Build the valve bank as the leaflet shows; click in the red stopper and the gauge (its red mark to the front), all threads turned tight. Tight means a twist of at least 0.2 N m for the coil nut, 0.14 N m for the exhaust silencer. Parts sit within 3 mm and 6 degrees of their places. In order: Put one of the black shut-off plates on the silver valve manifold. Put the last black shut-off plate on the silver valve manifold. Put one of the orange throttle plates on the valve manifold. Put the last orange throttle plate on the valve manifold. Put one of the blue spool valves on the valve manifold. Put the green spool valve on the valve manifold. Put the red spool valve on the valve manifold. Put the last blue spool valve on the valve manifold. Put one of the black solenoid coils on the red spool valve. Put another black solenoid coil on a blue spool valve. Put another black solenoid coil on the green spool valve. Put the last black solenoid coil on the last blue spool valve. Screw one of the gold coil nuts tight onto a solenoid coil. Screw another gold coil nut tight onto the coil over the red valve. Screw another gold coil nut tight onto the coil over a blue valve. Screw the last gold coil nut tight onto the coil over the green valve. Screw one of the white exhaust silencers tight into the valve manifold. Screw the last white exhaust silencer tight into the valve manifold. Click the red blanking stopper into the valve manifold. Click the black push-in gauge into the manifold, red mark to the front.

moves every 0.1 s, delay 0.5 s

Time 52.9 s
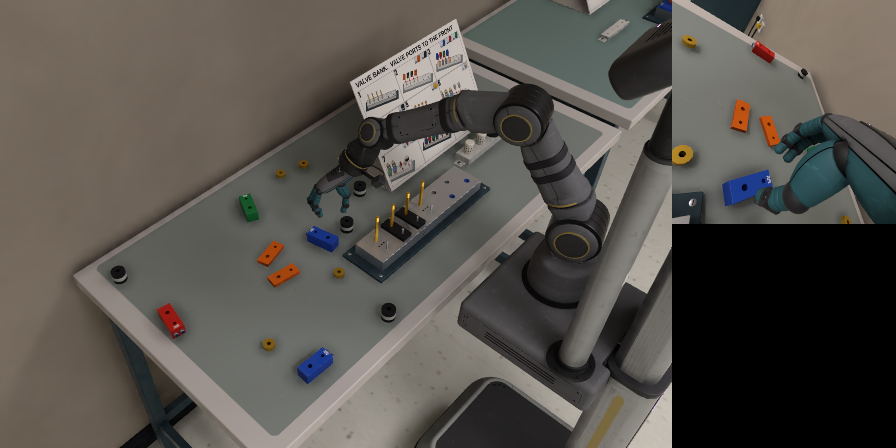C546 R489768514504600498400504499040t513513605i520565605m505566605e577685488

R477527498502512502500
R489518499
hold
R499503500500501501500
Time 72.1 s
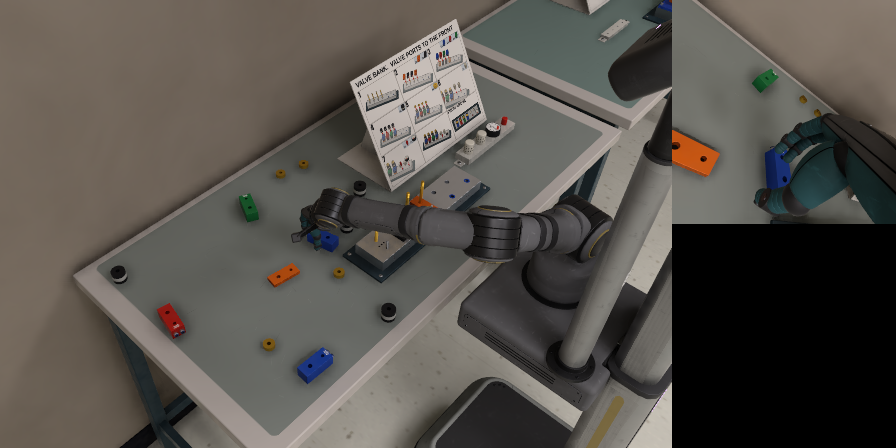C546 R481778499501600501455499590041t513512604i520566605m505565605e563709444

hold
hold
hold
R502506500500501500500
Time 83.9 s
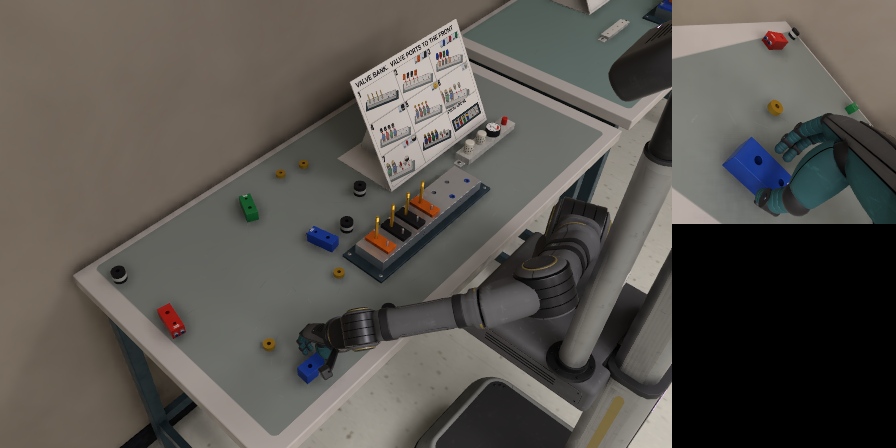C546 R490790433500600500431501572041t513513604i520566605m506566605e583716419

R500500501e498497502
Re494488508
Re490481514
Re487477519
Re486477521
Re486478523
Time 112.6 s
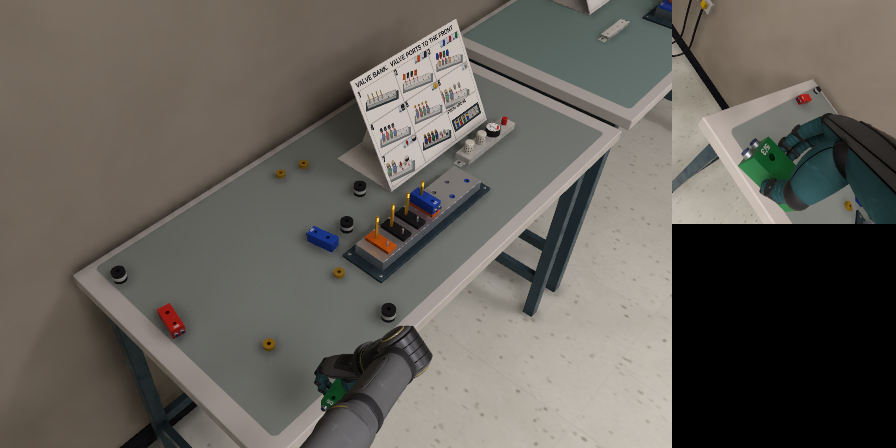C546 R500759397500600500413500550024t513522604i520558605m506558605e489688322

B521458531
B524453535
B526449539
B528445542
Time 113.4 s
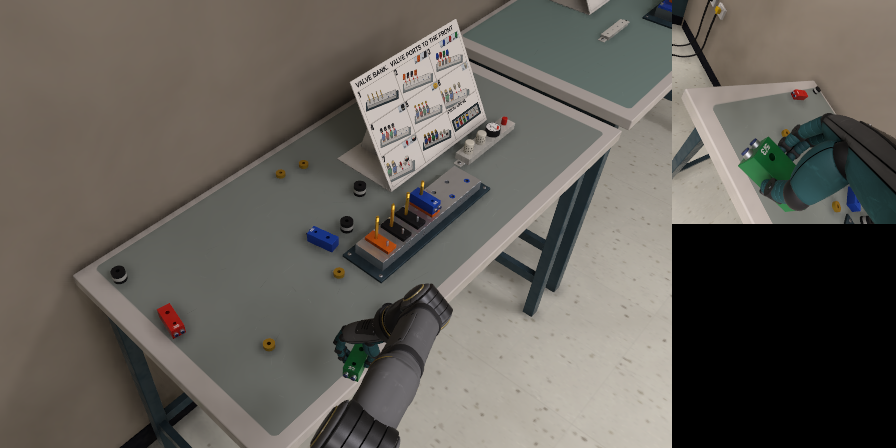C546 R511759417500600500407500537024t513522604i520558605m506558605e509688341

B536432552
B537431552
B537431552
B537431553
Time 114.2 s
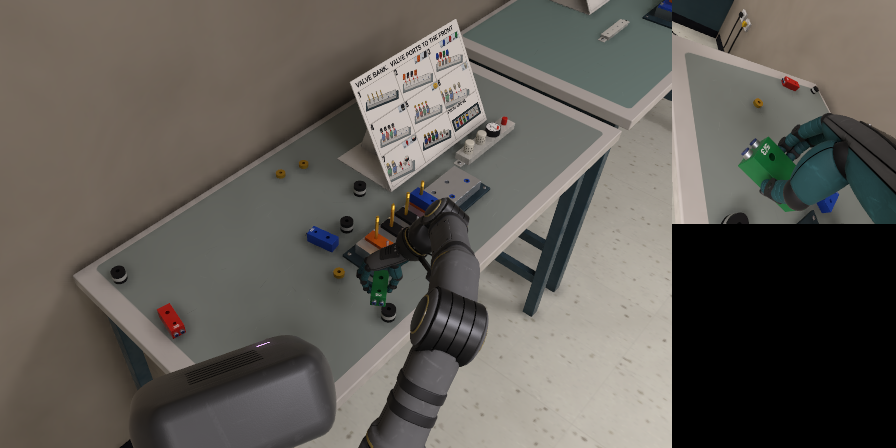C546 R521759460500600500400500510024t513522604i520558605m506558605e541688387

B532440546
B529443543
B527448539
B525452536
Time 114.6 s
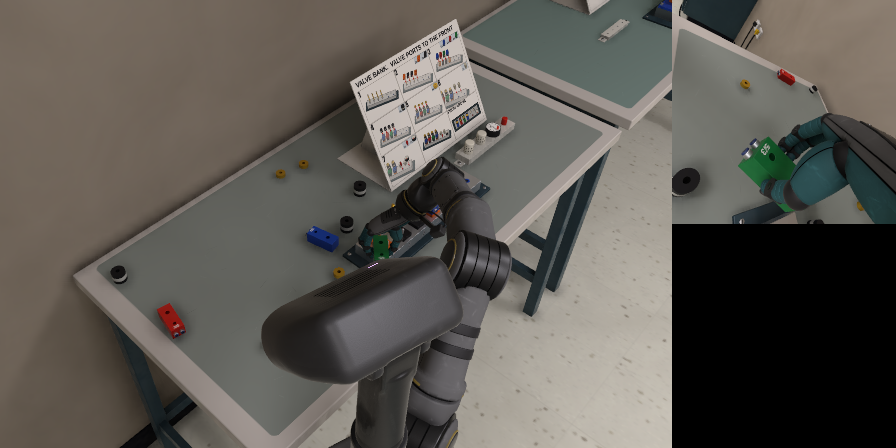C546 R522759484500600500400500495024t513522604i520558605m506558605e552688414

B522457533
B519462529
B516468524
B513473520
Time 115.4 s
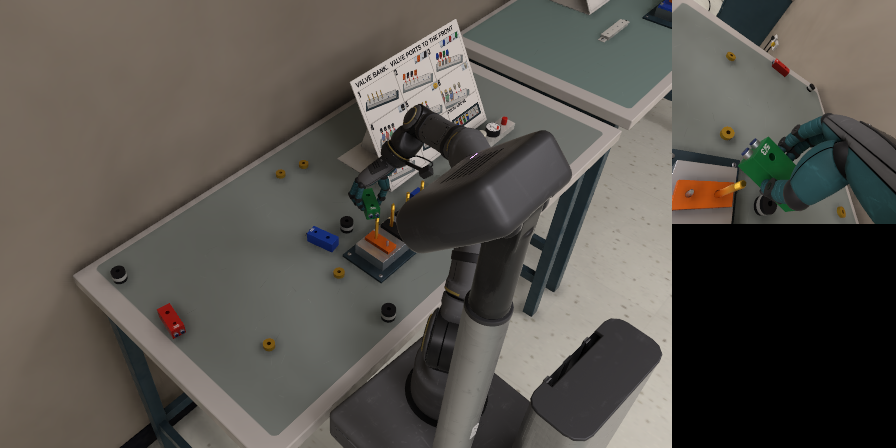C546 R517759516500600500403500475024t513522604i520558605m506558605e560688454

hold
hold
hold
R506497501500496500500
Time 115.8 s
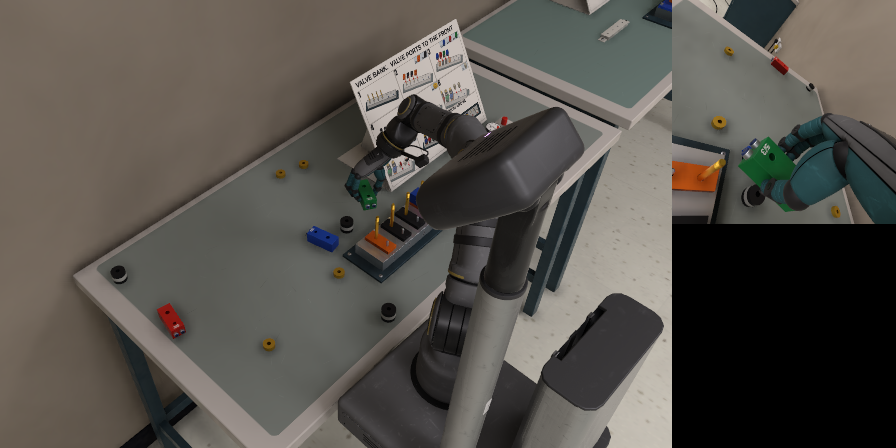C546 R515759522500600500404500472024t513522604i520558605m506558605e561688461

R513494502500492500500
R525491505500486500500
R535490508500480500500
R546492512500474500500
R553496515500471499500
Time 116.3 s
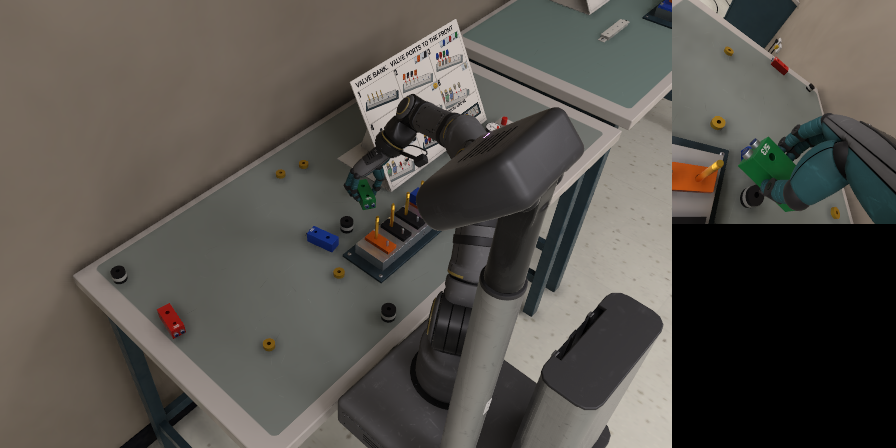C546 R515759521500600500404500472024t513522604i520558605m506558605e561688461

R553502515500472499500
R547509513500476499500
R533514508500484500500
R519516505500490500500
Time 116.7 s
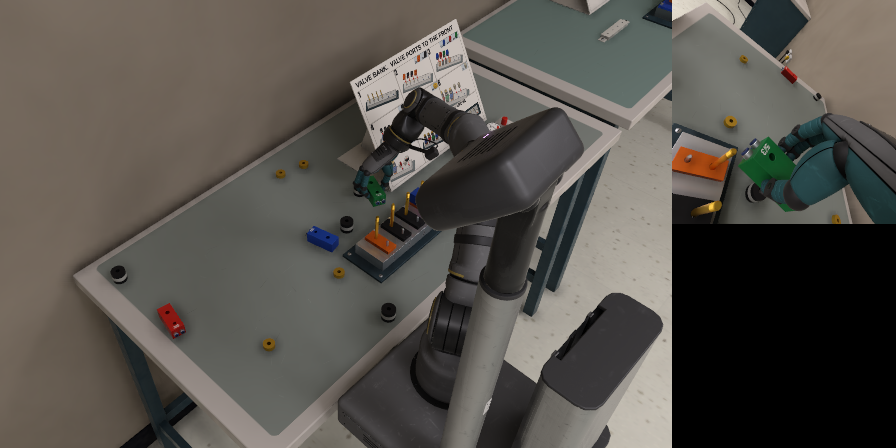C546 R523757523500600500410500456024t513522604i520558605m506558605e563692464

R509512502
R503507501
hold
R500500500500500499500
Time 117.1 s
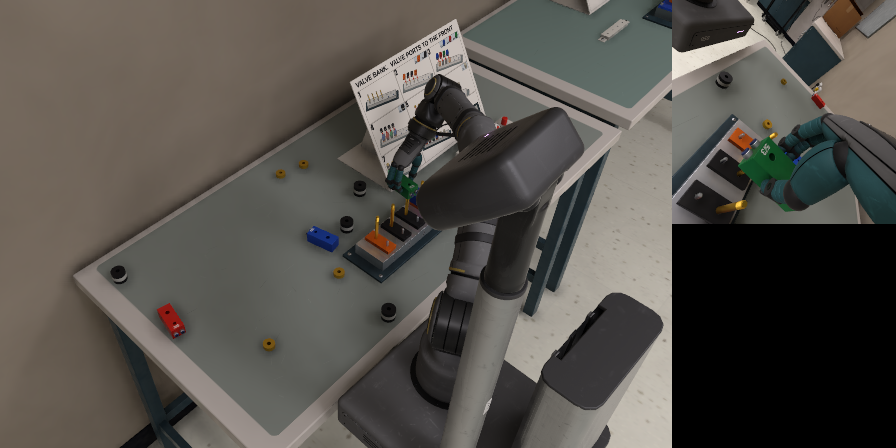C546 R540758528500600500427500431024t513522604i520558605m506558605e565702471

hold
hold
R499500500501500500500
R500501501501501501500
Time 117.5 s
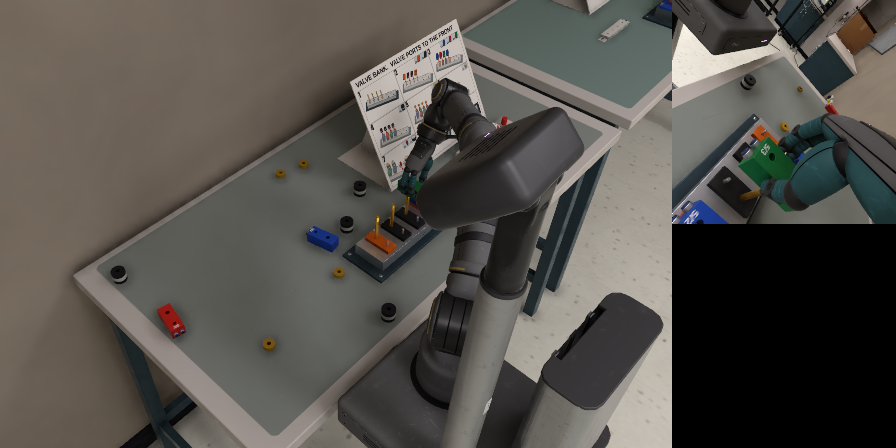C546 R544762529500600500432500427024t513522604i520558605m506558605e565705473

R500503501502501502500
R501504500
R500506500
R499506500
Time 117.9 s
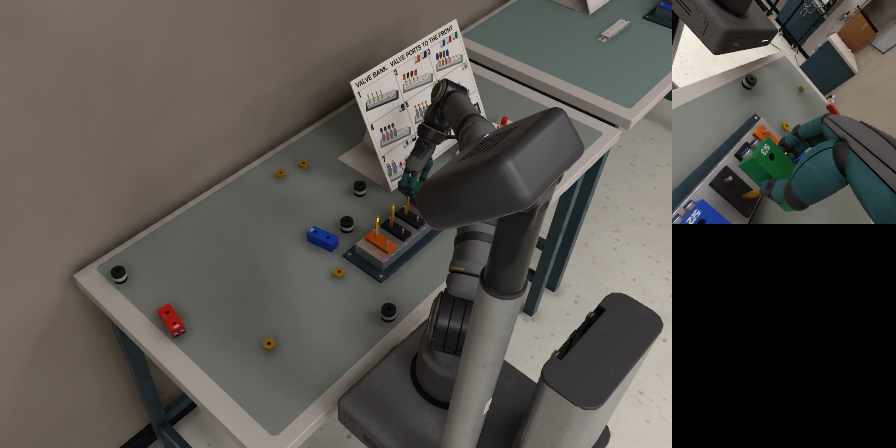C546 R544762529501600500432501427024t513522604i520558605m506558605e565705473

hold
hold
R500500500
hold
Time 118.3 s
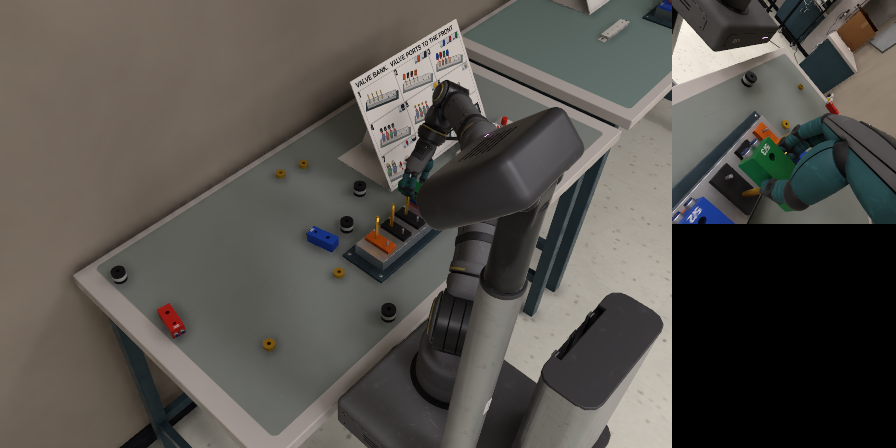C546 R544763529499600502431501428024t513522604i520558605m506558605e566704472

hold
R500507500
R500515500
R500526500
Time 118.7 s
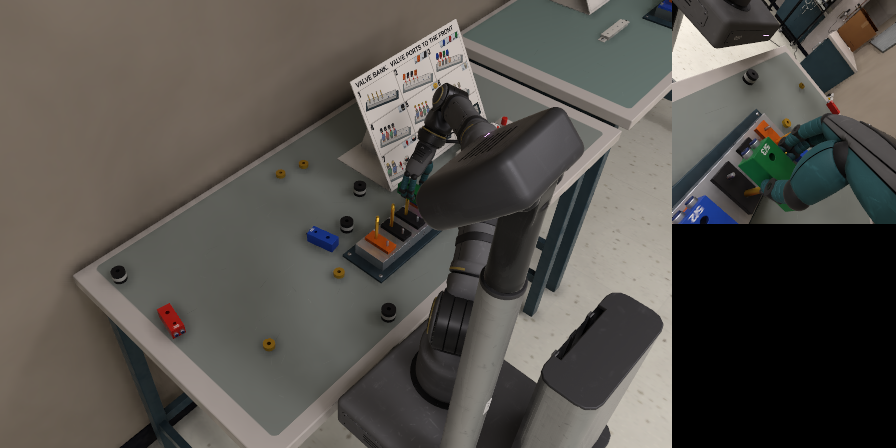C546 R544764529499600502431501428024t513522604i520558605m506558605e566705472

R499531500
R500530500
R500526500
R500520500
R500516500
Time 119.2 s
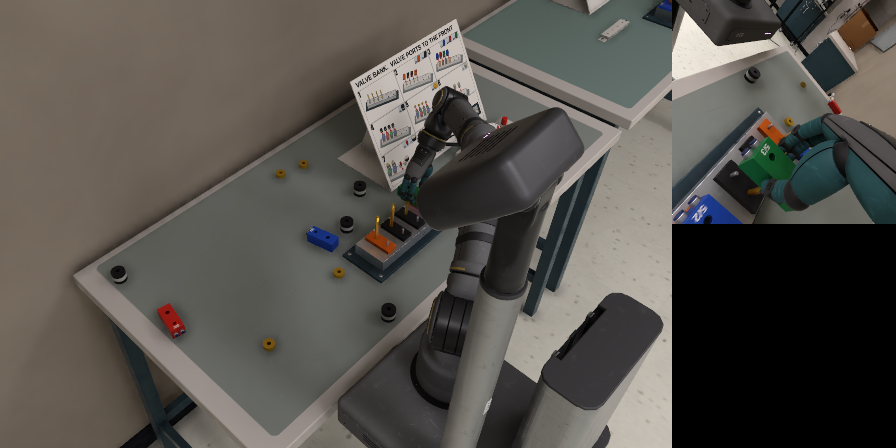C546 R544768529499600502431501428024t513522604i520558605m506558605e566706473

R499510500
hold
hold
hold
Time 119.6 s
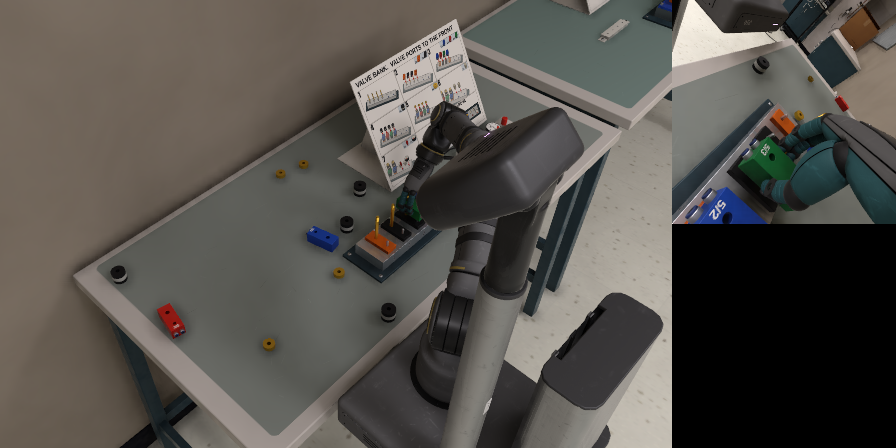C546 R544778529499600502431501428024t512522604i520558605m506558605e567709474

hold
hold
hold
R499500499
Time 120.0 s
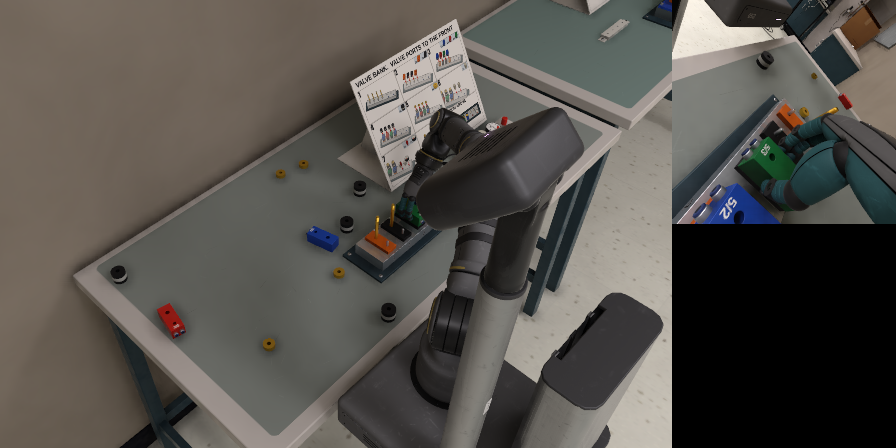C546 R544780529499600502431501428024t512522604i520558605m506558605e567710475

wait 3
Rt503526490i498487496m499489496
R500499500t501509498i499496499m500496499
Rt500499500i500501500m500501500
Rt500499500
Rt500499500i500502500m500502500
Rt500498500i500502500m500502500
Rt500497500i500504500m500504500
Rt500497500i500502500m500503500
R499494500t500496500m500501500
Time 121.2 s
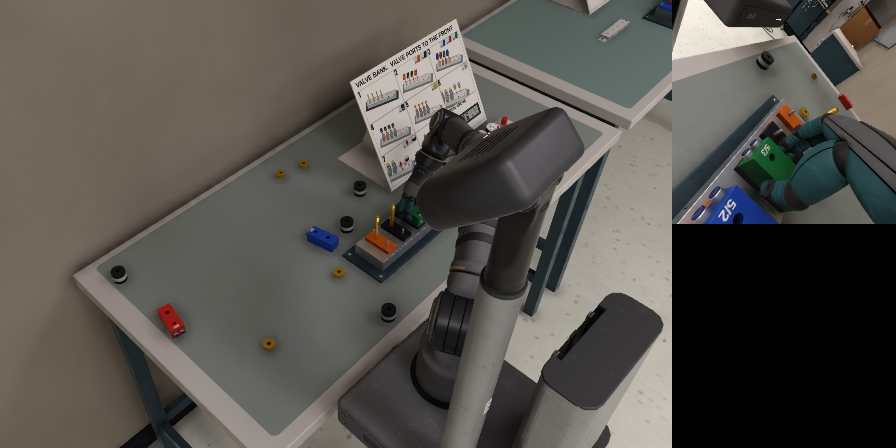C546 R544780529499600502431501428027t512520604i520560605m506560605e567710475

R499484500t500498500
R499471500
R500458500
R497455499
R493458496
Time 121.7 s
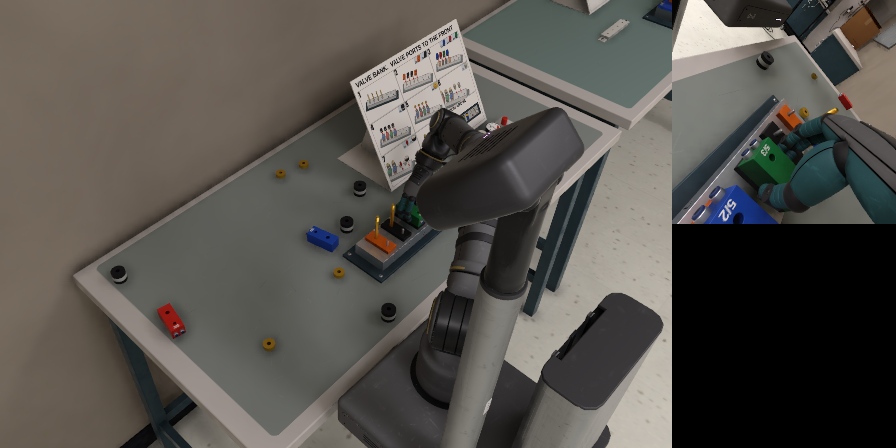C546 R544780529499600502431501428034t512517604i520563605m506564605e567710475

R481469490
R465479482499501500500
R448488474499502500500
R434495468499503500500
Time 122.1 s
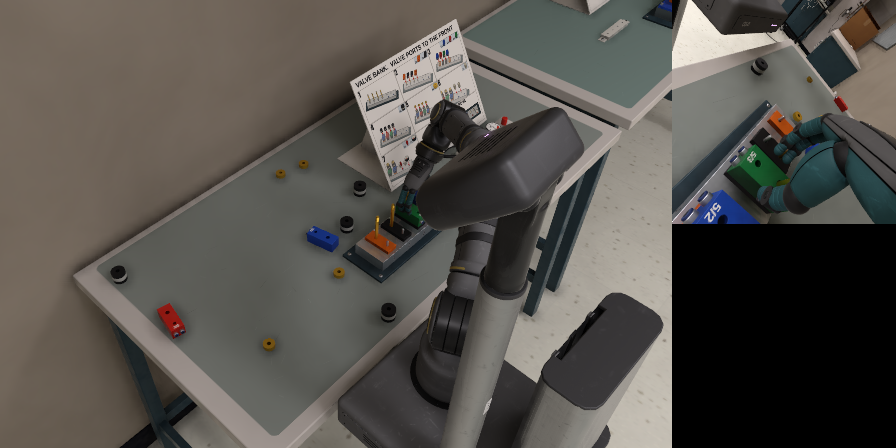C546 R544771529499600503431501428035t512515604i520563605m506563605e566705473

R427500465499504500500
R425504463499504500500
R424505463500504500500
R425507463500503500500
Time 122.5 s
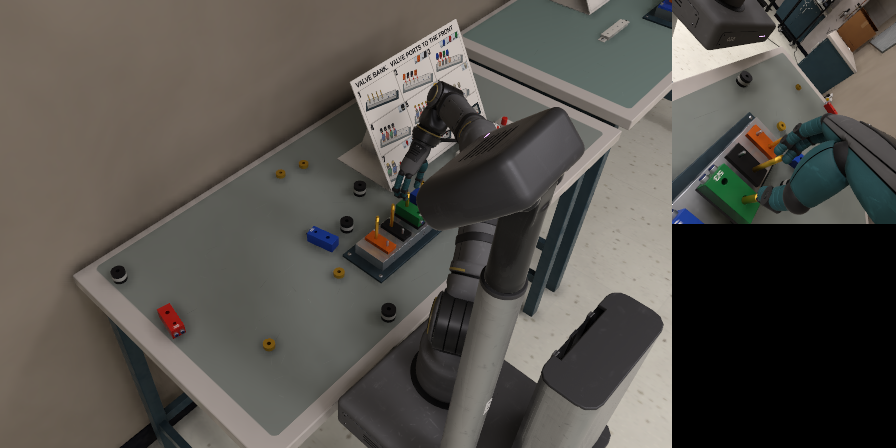C546 R537761525499600502431501428035t512515604i520563605m506563605e564698469

R424508463500503500500
R425508463499503501500
R425509463499503501500
R425509463500503501500
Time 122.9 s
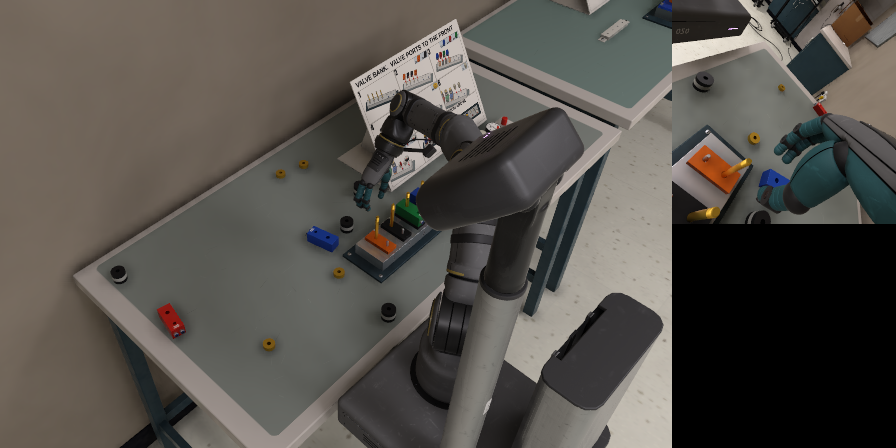C546 R513761514500600501428501431035t512515604i520563605m506563605e557691464

R425510463500503500500
R425510462500503500500
R426511462
R426511462500503501500
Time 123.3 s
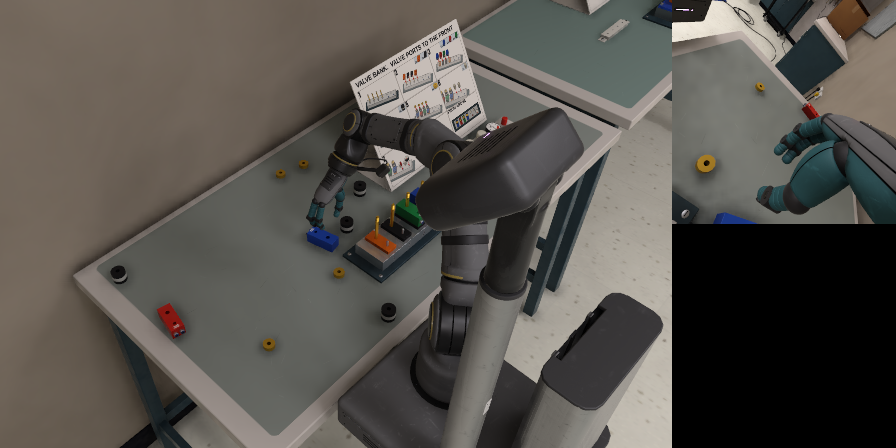C546 R488763501500600501425501433035t512515604i520563605m506563605e549689462

R426512461500503501500
R427513461500503501500
R427516460500503501500
R428518460500503501500
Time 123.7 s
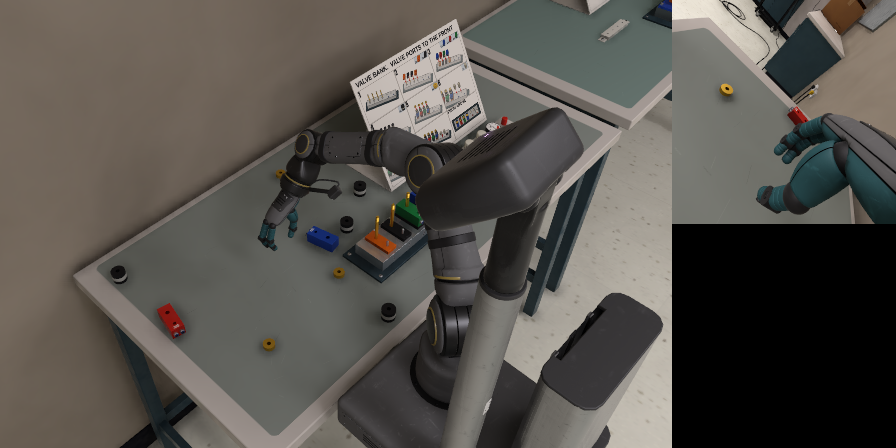C546 R464767489501600501423501436035t512515604i520563605m506563605e537692462

R433521461500503501500
R440524464500503501500
R453525472
R468524481
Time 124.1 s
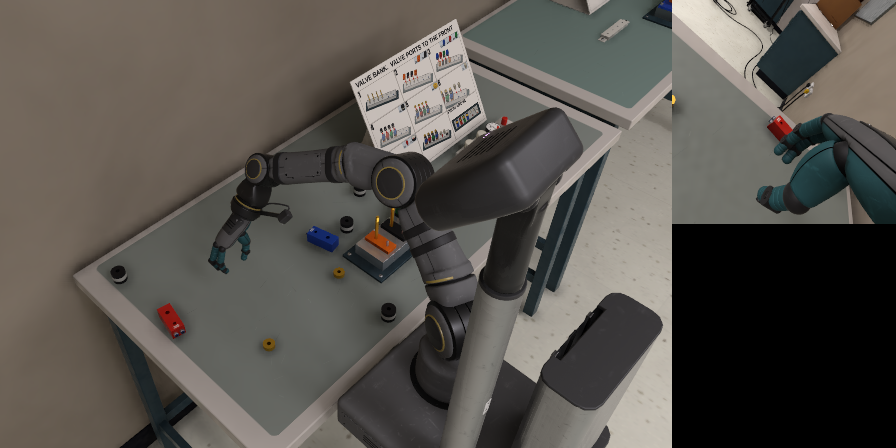C546 R439771476501600500421501438035t512515604i520563605m506563605e522699461

R482519491
R492511497500501500500
hold
hold
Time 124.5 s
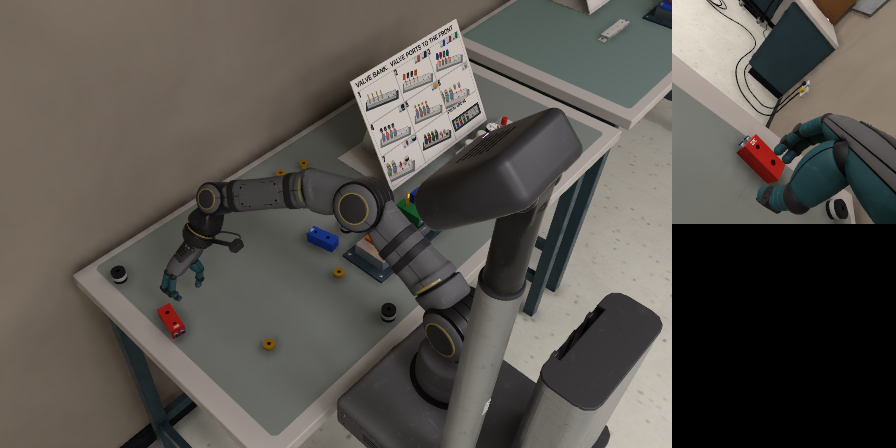C546 R418778463501600500419500441035t512515604i520563605m506563605e506711455

hold
hold
hold
hold
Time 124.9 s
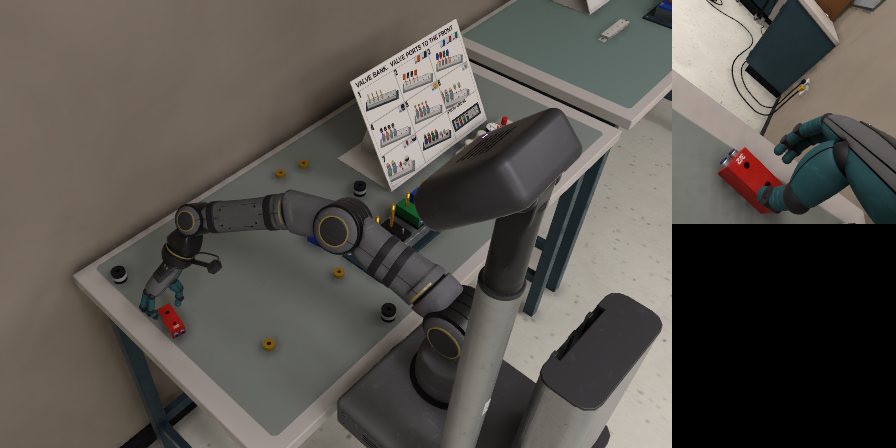C546 R411783459501600500419500441035t512515604i520563605m506563605e502716453

R502499501
hold
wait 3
R503508499500500501500t501497500i500503500m500503500
R505517497
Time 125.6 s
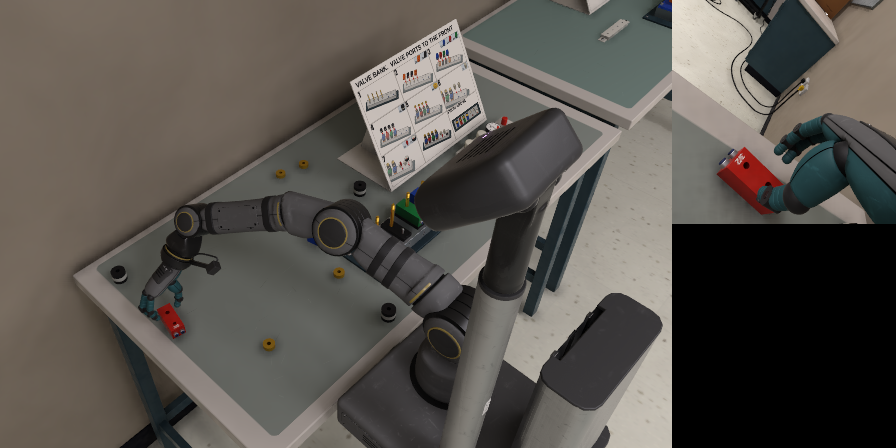C546 R411784459501600500419500442035t512515604i520563605m506563605e502716454

R505524497
R503524498t500499500
R501517499
R501508500
hold
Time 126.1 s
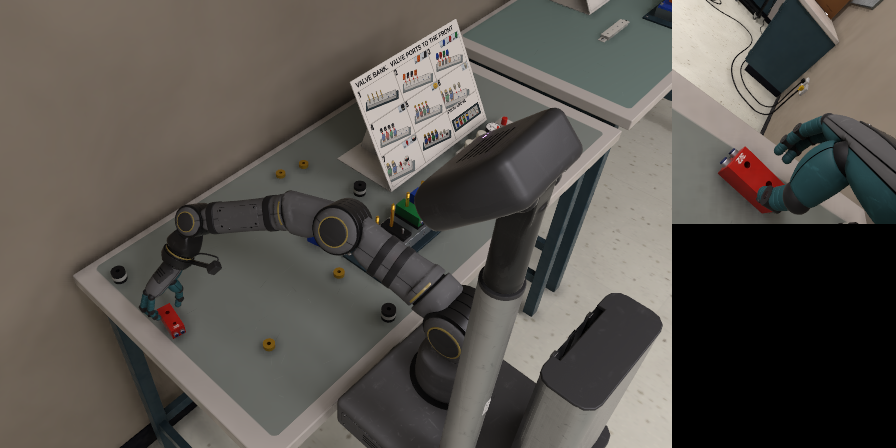C546 R412785459500600500419500442038t512514604i520564605m506565605e503716454

hold
hold
Rt500506500i500495500m500495500
Rt500512500i500489500m500489500
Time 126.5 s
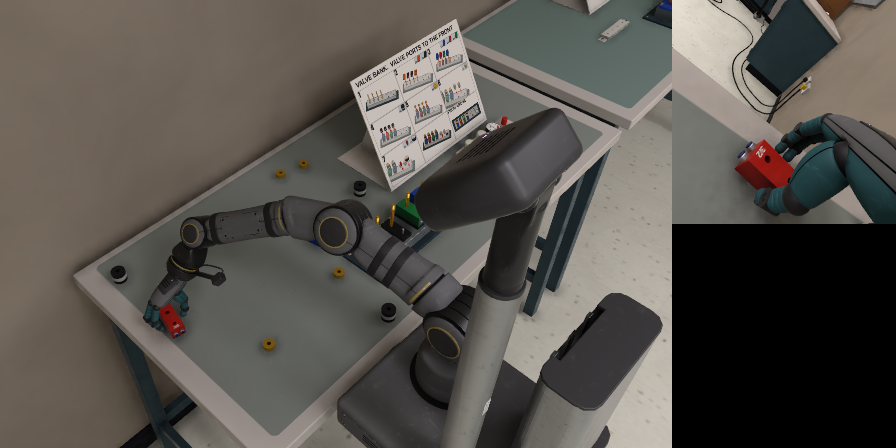C546 R412792458500600500419500442041t513513604i520566605m506566605e502718455

R500499501500499500500i500488500m500488500
Rt500508499i500497500m499497499
Rt502520494i499493498m499493497
R501500500t503532487i498487496m499488494
Rt504533485i498484494m499485493
